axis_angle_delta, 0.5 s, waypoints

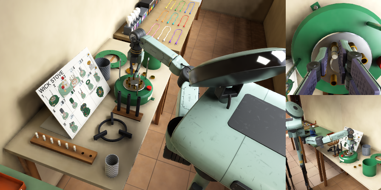R 730 -367 128, 0 0 -100, -94 -33 0, 17. Base. Camera 93 538 959, 39 -63 -67, -80 -60 10

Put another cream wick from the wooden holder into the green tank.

position: -0.1 0.3 1.7; rotation: 1.00 -0.06 0.05 0.1; gripper: 2.2
base: 0.0 0.0 0.0
